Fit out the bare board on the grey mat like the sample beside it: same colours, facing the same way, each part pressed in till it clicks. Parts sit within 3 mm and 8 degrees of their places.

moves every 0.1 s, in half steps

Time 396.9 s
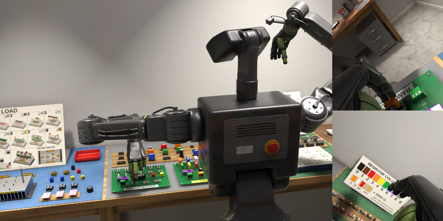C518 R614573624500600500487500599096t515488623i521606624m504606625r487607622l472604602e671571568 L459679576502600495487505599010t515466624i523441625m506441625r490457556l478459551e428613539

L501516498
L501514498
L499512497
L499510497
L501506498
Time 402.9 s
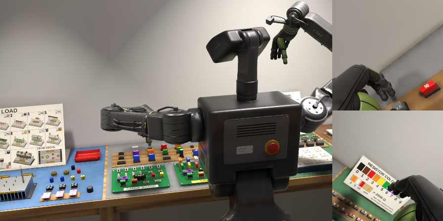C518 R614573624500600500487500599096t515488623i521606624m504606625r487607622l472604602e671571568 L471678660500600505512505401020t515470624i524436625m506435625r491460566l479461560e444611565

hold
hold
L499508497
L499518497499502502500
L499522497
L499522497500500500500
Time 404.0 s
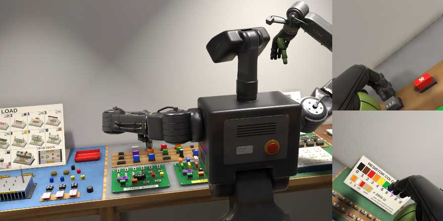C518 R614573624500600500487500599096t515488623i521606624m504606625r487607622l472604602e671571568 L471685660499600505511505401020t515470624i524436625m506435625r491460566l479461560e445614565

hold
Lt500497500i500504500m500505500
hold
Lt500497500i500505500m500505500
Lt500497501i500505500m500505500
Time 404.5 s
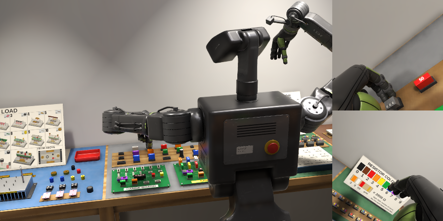C518 R614574624500600500487500599096t515488623i521606624m504606625r487607622l472604602e671571568 L471685660499600505511505401013t515468624i524440625m506440626r491460566l479461560e445615565

Lt500501500i499500500m500501499
Lt501492498i499503499m500504498r499500499l500500499
Lt502483494i498507497m500507496r500500497l500500497
Lt503478491i498510496m499510495r500500497
L501496498t502480492m499510495r500500497l501500497
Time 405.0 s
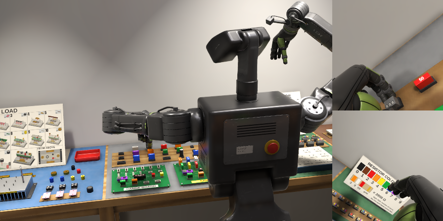C518 R614574624500600500487500599096t515488623i521606624m504606625r487607622l472604602e671571568 L471685660499600505511505401010t515466624i523441625m506441625r490460564l479460557e445615565

L501486498t502480492i498511496m499511495r500500497
L501476496500502500500r500500497l500500498
L499462490500508500500r500500497l500500498
L500454481500518500500t502480493r500500497l500500498e483472486
L500460464500536500500
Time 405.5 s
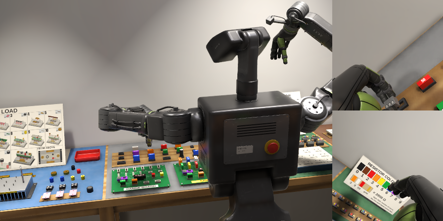C518 R614573624500600500487500599096t515488623i521606624m504606625r487607622l472604602e671571568 L471676657499600505501505400009t515465624i523441625m506441625r491460559l479460554e442610563

L501476448500554500500r500499498l500499498
L500488438498564499500
L500494435498568499500
L500498435500572500500t501480492i499511496m500510496r499499499l500499499
L501500433501574498500
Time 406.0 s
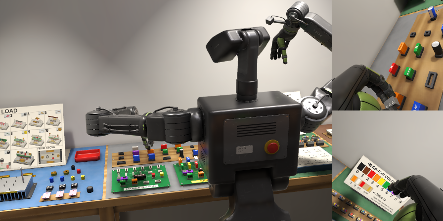C518 R614573624500600500487500599096t515488623i521606624m504606625r487607622l472604602e671570568 L471674642501600504449504414010t515466624i523441625m506441625r490459557l479459552e433610551

L500500431499576497500
L502498427498578499500m499511495r500499499
L502498425498580499500
L502498425498580499500e502506501
L501500426500580500500e503500507
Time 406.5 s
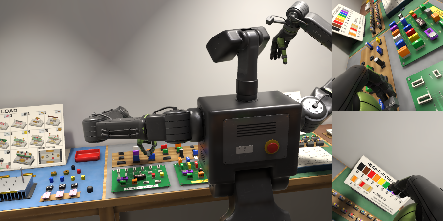C518 R614573624500600500487500599096t515488623i521606624m504606625r487607622l472604602e671570568 L471674621504600502403504477009t514465623i524441625m505441625r490458556l478459551e431613546

L501498426500582500500e505502511
L500500423497582501500e505500511
L500500423497580501500
L502500425497580501500
L501498426497580501500
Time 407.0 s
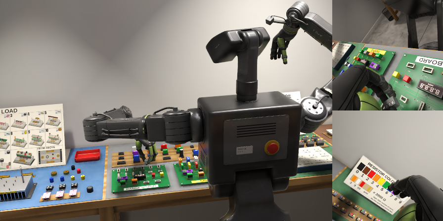C518 R614573624500600500487500599096t515488623i521606624m504606625r487607622l472604602e671571568 L471674601505600500414504550009t514465623i524441625m505441625r490458556l478459551e432613547

L501498426497580501500
L501500426499580502500e501494503
L500500431499574502500
L500502438499566502500
L499506447499556502500
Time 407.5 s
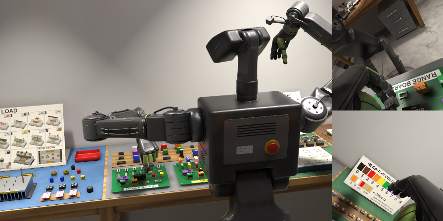C518 R614573624500600500487500599096t515488623i521606624m504606625r487607622l472604602e671571568 L471675583503600497465504594009t514465623i524441625m505441625r490458556l478459551e431612546

L499508458497544501500
L500512471497532501500
L500514481499520502500
L502510489500510500500
L501504496
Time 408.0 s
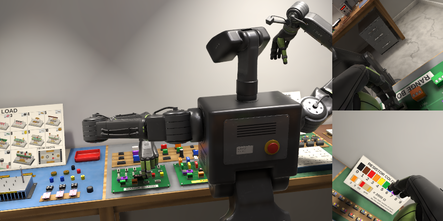C518 R614574624500600500487500599096t515488623i521606624m504606625r487607622l472604602e671571568 L471678577502600496487504599009t514465623i524441625m505441625r490458556l478459551e431614545

hold
hold
hold
L501508498
L501516496
L501516496502502501500
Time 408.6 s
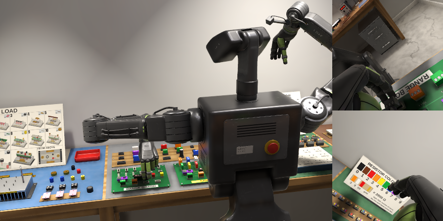C518 R614573624500600500487500599096t515488623i521606624m504606625r487607622l472604602e671571568 L471680577502600496487505599009t514465623i524441625m505441625r490458556l478459551e431615545

L501512498
L500512500500500500500
L498510499
L499506497
hold
hold
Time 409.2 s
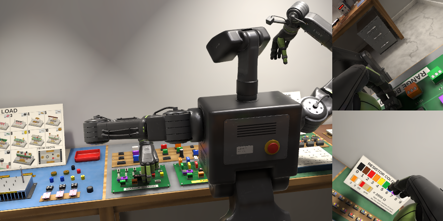C518 R614573624500600500487500599096t515488623i521606624m504606625r487607622l472604602e671571568 L471683577502600496487504599009t514465623i523441625m505441625r490458556l478459551e431616545

L501504498t503470487i497516494m500516492r500499500
L501506498t504464482i497519492m500519490
L501508498t504463481i497520492m499520490
L501512498t505463481
L499514497
L497518498
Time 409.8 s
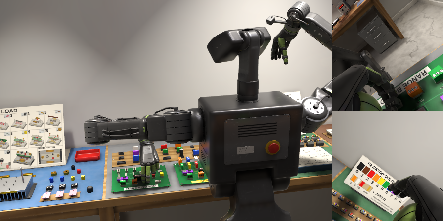C518 R615574624500600500487500599096t515488623i521606624m504606625r487607622l472604602e671571568 L471683577502600496487504599008t515465624i527442625m509442625r490457556l478459551e432616546

L495520497t505463480
L495522497
L495524497
hold
hold
L495520497500496500500t505460477i493520490m496521488
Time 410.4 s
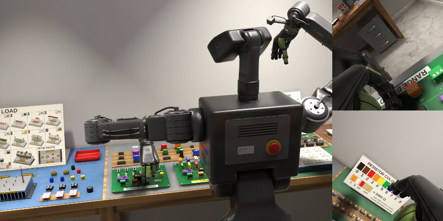C518 R615574624500600500487500599096t515488623i521606624m504606625r487607622l472604602e671570569 L471684577502600496487504599008t516465623i527442625m509442625r490457556l478459551e432616546

L495518497500494500500t505459477
Lm497522488
L497520498
L497524498
L497526498e503500507
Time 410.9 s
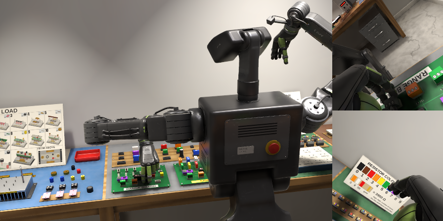C518 R615573624500600500487500599096t515488623i521606624m504606625r487607622l472604602e671571569 L471684577502600497484504599008t515465623i527443624m505442625r490457556l478459551e431616545

Le502502504
L495524497498500499500
hold
hold
L497512498t504467485i494515494m500517492
L497502498t501488496i497505498m500506497
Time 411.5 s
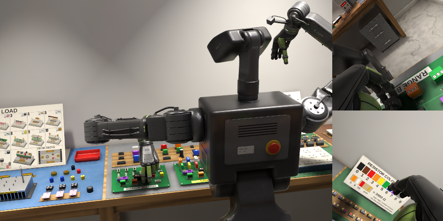C518 R615574624500600500487500599096t515488623i521606624m504606625r487607622l472604602e671571569 L471684577502600496484504599008t515465623i527443625m506441625r490457556l478459551e431615545

L499498497t500501500i501499500m499499500
L499492497t500503500i502497500m499497500
L499490497t500504500i502497500m499497500
L501486498502500501500
L503476502502494501500i500498500
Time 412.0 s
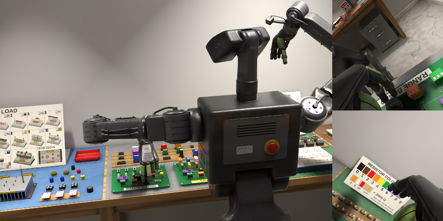C518 R614573624500600500487500599096t515488623i521606624m504606625r487607622l472604602e671571568 L471682577502600496484504599016t514469623i528439625m505437625r490457556l478459551e431615545

L505470511500486500500i498498500m501499500r500502504l500501504
L507476526500468500500t501501501i497498501r500501504l500501503
L511484538500448500500i497498501r500503505l500502506
L515492550501434498500i498499500m501499500r500501505
L518496557501426498500r500501505l501501504e503500507
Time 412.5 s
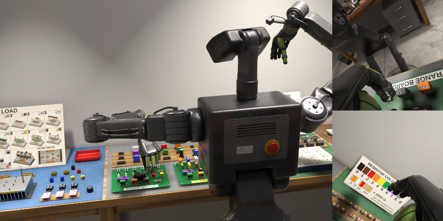C518 R614573624500600500487500599096t515488623i521606624m504606625r487607622l472604602e671571568 L473677584503600497455504589020t515471624i525436626m506436625r490460562l478461556e431614546

L518498560500422500500i499500500e500498500
L517498561502422501500e499502497
L517498561503422499500e497502493
L518498560503420499500e495500489
L518498560501420498500e495500489
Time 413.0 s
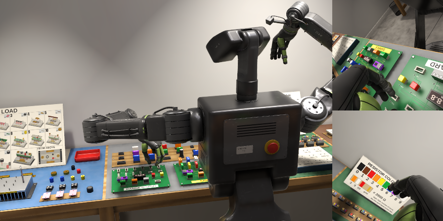C518 R614573624500600500487500599096t515488623i521606624m504606625r487607622l472604602e671570568 L478677604504600500404504528020t515471624i524436626m506436625r490460566l479461559e431614545

L517498561500422500500e495498489
L517500561502420501500e496498492
L519498563502420501500e498496496
L520498561503420499500e498490499
L518498560503422499500
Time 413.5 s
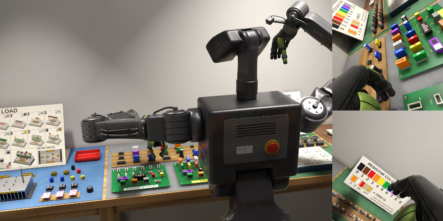C518 R614573624500600500487500599096t515488623i521606624m504606625r487607622l472604602e671570568 L482677620504600501408504461020t515471624i524436626m506436625r490460566l479461559e430613544

L516498556502428501500
L516498551502432501500
L516498549503434502500e515500529
L517498550503436502500e521528530
L515496550502436501500e526538534
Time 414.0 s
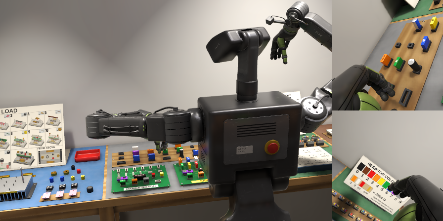C518 R614573624500600500487500599096t515488623i521606624m504606625r487607622l472604602e671571568 L486677635502600503451504413020t515471624i524436626m506436625r490460566l479461559e434613551

L514498548502438501500
L514498545503442502500
L512500537502450501500
L508500527502462501500
L506502516502474501500
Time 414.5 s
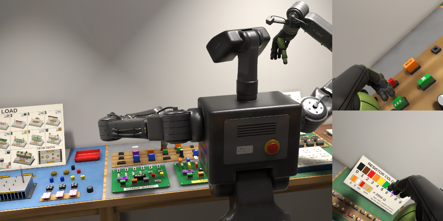C518 R614574624500600500487500599096t515488623i521606624m504606625r487607622l472604602e671571568 L490677648500600504504504400020t515471624i524436626m506436625r490460566l479461559e443619562

L503504509502486501500
L501502503500494500500
hold
hold
hold
L501506498
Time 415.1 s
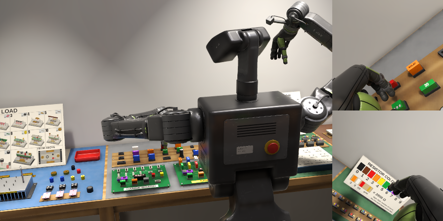C518 R614573624500600500487500599096t515488623i521606624m504606625r487607622l472604602e671571568 L491678649499600504511504401020t515471624i524436626m506436625r490460566l479461559e444621563

L501516498
L499522497
L499522497
L499518497
L499512497
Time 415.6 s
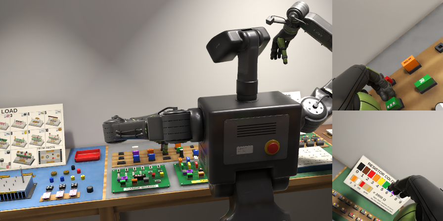C518 R614574624500600500487500599096t515488623i521606624m504606625r487607622l472604602e671571568 L491684649499600504511504401020t515471624i524436626m506436625r490460566l479461559e445623563

hold
hold
hold
Lt500495500i500506500m500505500
hold
Lt500495500i500506500m500505500
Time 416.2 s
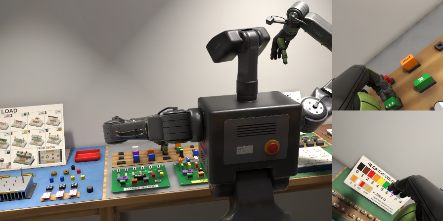C518 R614574624500600500487500599096t515488623i521606624m504606625r487607622l472604602e671571568 L491684649499600504511504401013t515468624i524440626m506439626r490460566l479461559e445624563

Lt499500500i500501500
Lt500492497i499505498m500504498
Lt502483494i498509496m499507496r500500497l500500498
Lt503477491i498512495m499510495l501500497
Lr500500497
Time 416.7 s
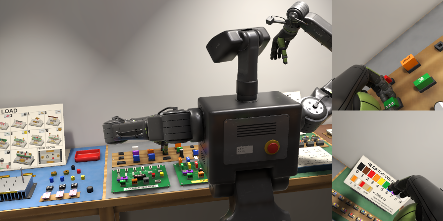C518 R614574624500600500487500599096t515488623i521606624m504606625r487607622l472604602e671571568 L491684649499600504511504401010t515466624i524441625m506441625r490460563l479461557e445624563

L499494497t502479492r500500497l501499497
L499484497r500500497
L499472494500506500500r500500497l500500498
L498462484500518500500r500500497l500500498e482474488
L498462474500532500500e470468476
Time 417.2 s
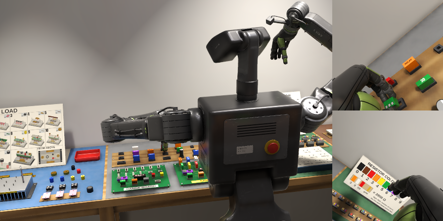C518 R614574624500600500487500599096t515488623i521606624m504606625r487607622l472604602e671570568 L491679648500600504505504400010t515466624i524441625m506441625r491460559l479460554e443621562

L495474461500548500500
L493486450500562500500r499499499l500499498
L492492442500572500500
L494496441500576500500e470470459
L494496443498572499500r500499499l500499499
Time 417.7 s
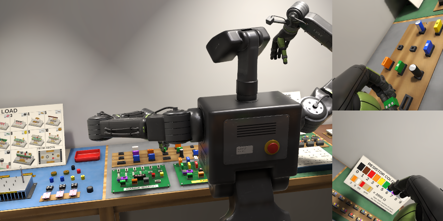C518 R614573624500600500487500599096t515488623i521606624m504606625r487607622l472604602e671571568 L489676634501600504449504414009t515466624i524441625m506441625r490459557l479459551e433613550

L494496443498570499500
L495498442498576499500
L495498439498580499500r500498499
L494498436498580499500
L492500435498580499500
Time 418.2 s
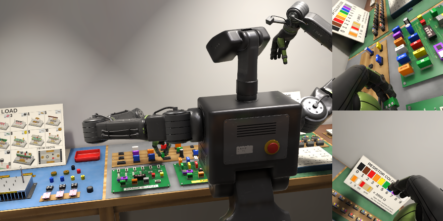C518 R614574624500600500487500599096t515488623i521606624m504606625r487607622l472604602e671571568 L487676619503600502406504467009t515466624i524441625m506441625r490457556l478458551e431615545

L494500436498580499500
L494498436500580500500e507502514
L494498436499580502500e510500521
L494498436497580501500e512500525
L494500436497580501500e512502522
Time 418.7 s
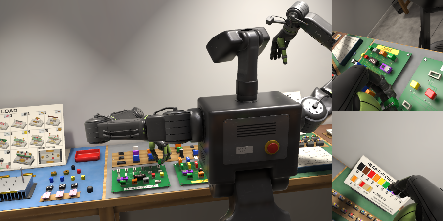C518 R614573624500600500487500599096t515488623i521606624m504606625r487607622l472604602e671571568 L485676602504600500409504541009t515466624i524441625m506441625r490457556l478458551e433615548

L494500436499580502500e510498518
L493498438499578502500e508492517
L494498441498576503500e508492517
L493502445498568503500e507496514
L495502453499558502500
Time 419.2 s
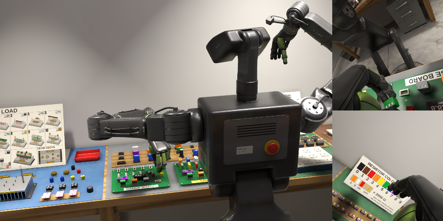C518 R614574624500600500487500599096t515488623i521606624m504606625r487607622l472604602e671571568 L483676586503600498457503590009t515466624i524441625m506441625r490457556l478458551e434614551

L495502463499546502500
L497506472499536502500
L497508479497524501500
L499508487497512501500
L499504494500504500500
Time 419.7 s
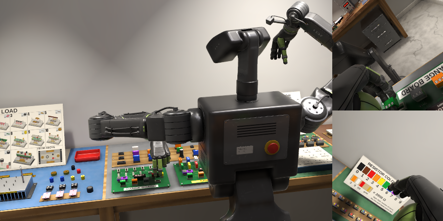C518 R614573624500600500487500599096t515488623i521606624m504606625r487607622l472604602e671571568 L482678579502600496485504599009t515466624i524441625m506441625r490457556l478458551e435615552

hold
hold
L501506496503500502500
L501514496507498504500
L501516496
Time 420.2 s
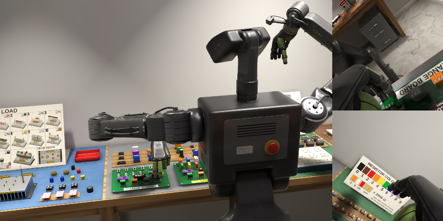C518 R614574624500600500487500599096t515488623i521606624m504606625r487607622l472604602e671571568 L482680579500600499486501599009t515466624i524441625m506441625r490457556l478458551e435615551

L499514497
L499512497
L498510499
L501506498
L501502498
